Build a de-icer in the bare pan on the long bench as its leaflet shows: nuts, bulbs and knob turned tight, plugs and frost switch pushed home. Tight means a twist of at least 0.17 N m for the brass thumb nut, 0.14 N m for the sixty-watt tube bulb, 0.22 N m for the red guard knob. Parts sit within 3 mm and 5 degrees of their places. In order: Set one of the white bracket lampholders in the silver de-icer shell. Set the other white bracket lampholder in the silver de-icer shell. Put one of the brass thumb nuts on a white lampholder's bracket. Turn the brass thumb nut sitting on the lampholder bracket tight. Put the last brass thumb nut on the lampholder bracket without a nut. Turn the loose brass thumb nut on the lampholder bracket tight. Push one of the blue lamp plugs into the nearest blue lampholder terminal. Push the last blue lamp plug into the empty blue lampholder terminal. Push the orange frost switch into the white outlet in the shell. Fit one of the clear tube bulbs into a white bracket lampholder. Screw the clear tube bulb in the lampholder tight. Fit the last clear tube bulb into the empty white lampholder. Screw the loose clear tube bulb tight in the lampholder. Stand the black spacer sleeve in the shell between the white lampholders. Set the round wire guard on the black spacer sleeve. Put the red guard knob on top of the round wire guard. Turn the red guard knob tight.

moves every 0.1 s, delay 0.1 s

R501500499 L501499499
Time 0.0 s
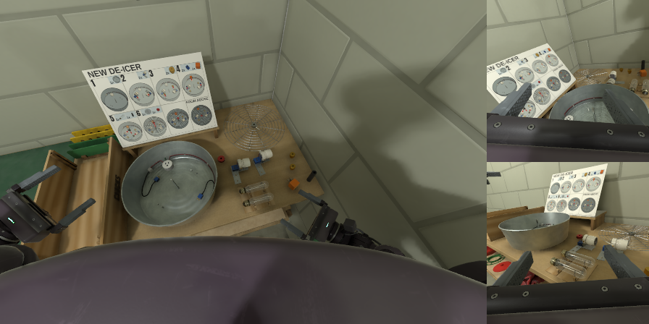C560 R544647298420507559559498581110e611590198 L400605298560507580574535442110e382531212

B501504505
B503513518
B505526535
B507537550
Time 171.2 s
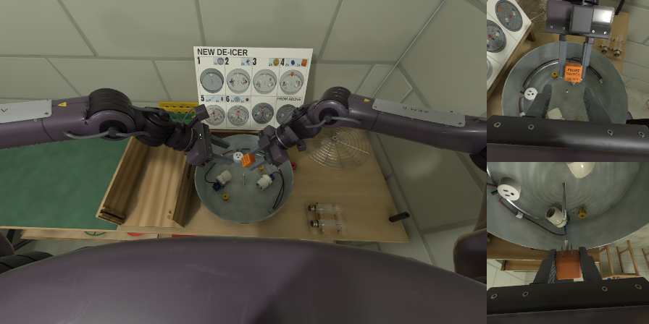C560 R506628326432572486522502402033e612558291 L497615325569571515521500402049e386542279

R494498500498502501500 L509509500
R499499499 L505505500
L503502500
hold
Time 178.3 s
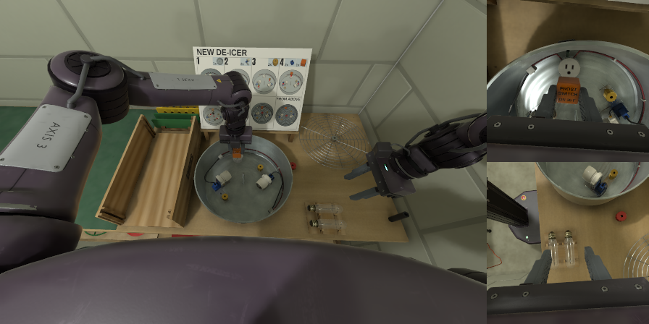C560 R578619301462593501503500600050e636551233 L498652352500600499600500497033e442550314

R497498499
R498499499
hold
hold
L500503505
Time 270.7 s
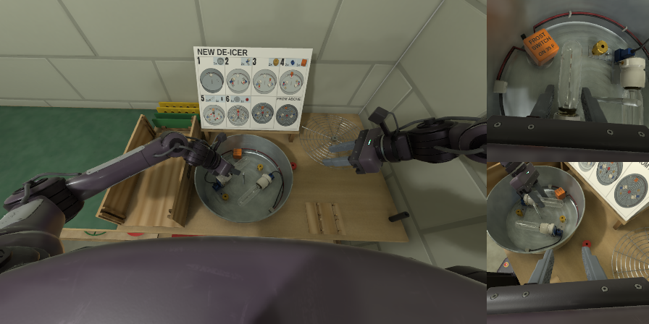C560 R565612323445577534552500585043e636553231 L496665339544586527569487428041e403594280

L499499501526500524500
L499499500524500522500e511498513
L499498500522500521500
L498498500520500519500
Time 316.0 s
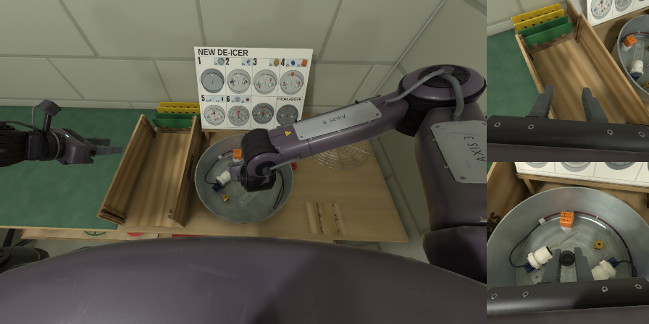C560 R505636330486579560597500523019e581552310 L408613331534577555585500448043e380525224

R500501499
R500503498
R501505498
hold
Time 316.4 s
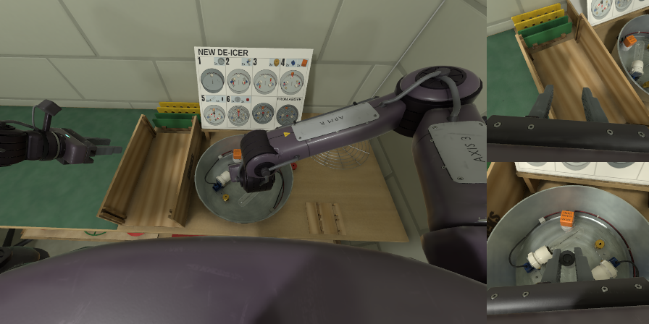C560 R505638329486579560597500523019e581553310 L408613331534577555585500448043e380525224

R501501499
hold
hold
R501512499
R501525499
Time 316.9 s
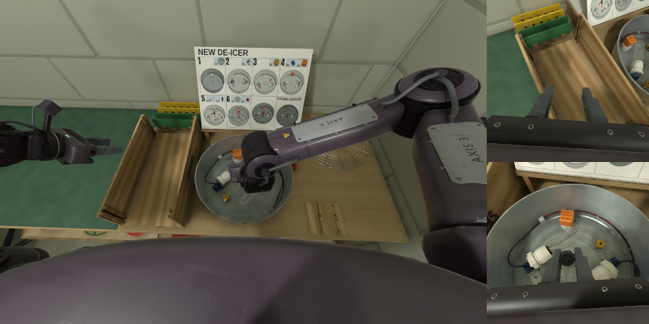C560 R505639330486579560597500523019e581554310 L408613331534577555585500448043e380525224

R501529498
R501528498
R501529499e494508501
R501528499
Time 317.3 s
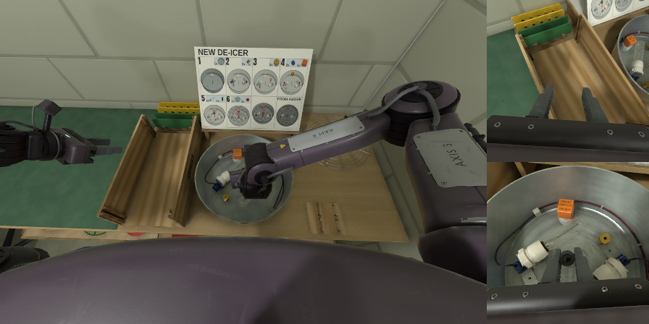C560 R505652329486579560597500523019e579560309 L408613331534577555585500448043e380525224

R501521499
R501515498
R501508498
hold
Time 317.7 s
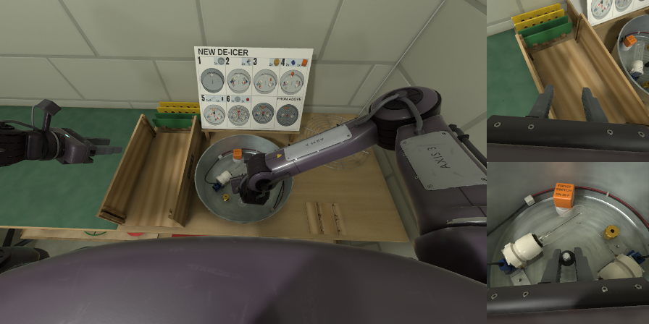C560 R505661329486579560597500523019e577562309 L408612331534577555585500448043e381525224

hold
R501500499500500500515
hold
hold
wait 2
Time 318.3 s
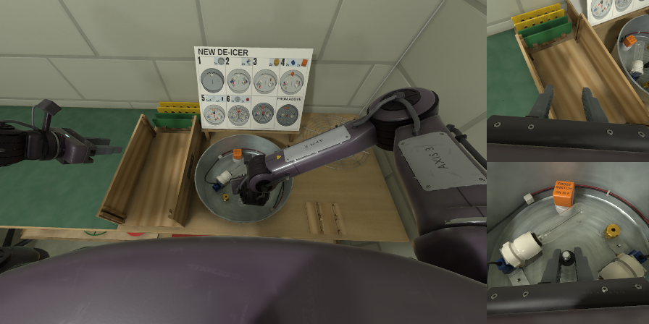C560 R505661329486579560597500523026e577562310 L408612331534577555585500448043e380525224

hold
hold
hold
R501477499
R502456499
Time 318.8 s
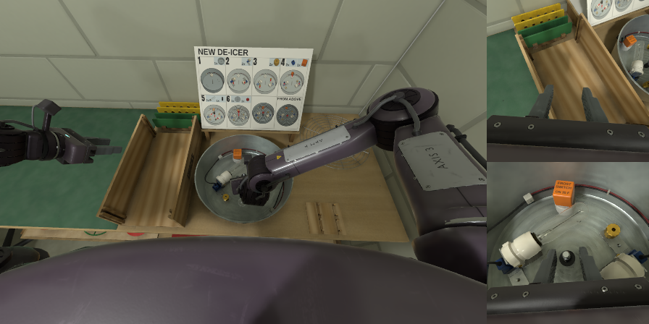C560 R505660329486579560597500523034e578561309 L408612331534577555585500448043e381525224

R507453502500501500500
R514461506500503500500e513481498
R525473512499504500500
R535485517499505499503
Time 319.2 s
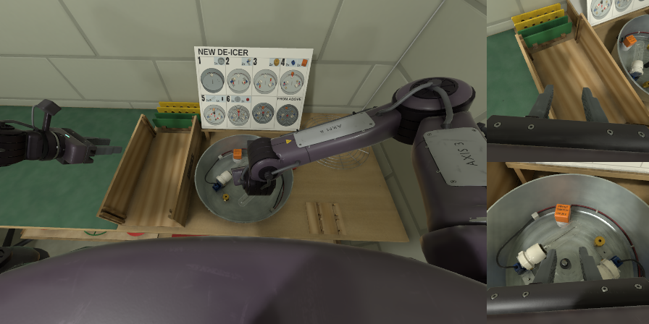C560 R509642331487579560598501521034e587553308 L408612331534577555585500447043e381525224

R543493520500506499500
R547498521500507500500
R549499522500507500500
R548499522500506500500e534492478
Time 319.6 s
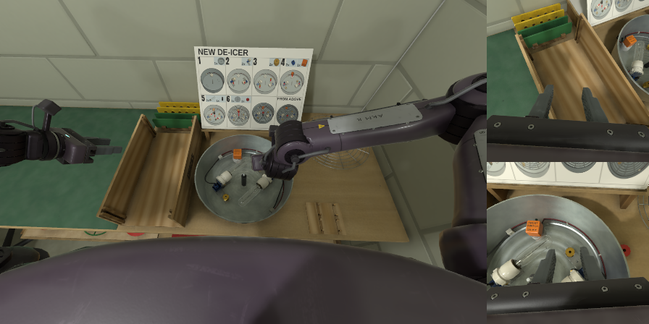C560 R528639341494580560599500511037e603549299 L408612331534577555585500447043e380525224

R548500522500506500500e529491477
R548499523500507500500
R548499523501507500503
R548499522501506500500
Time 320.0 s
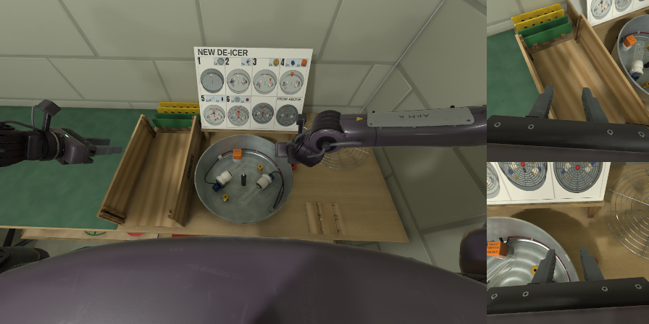C560 R549639352500580560600500501037e616547289 L408613331534577555585500448043e380525224

R549499522501506500500
R549499522501507500504
R548499522501507500500e509498488
R547499522501507500500e506497491
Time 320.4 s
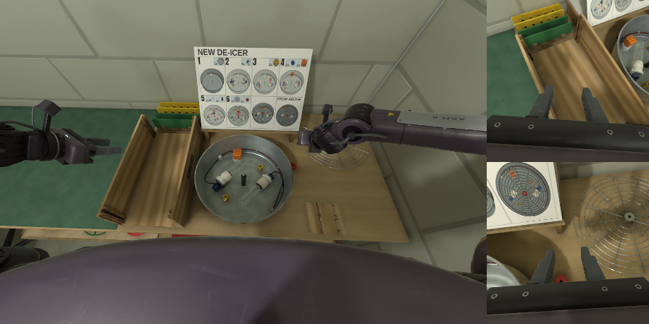C560 R570639362506579561600500491041e622546281 L408613331534577555585500448043e380525224

R547499522501507500500
R548499522501506500500
R548500521501506500500
R546500521501507500503
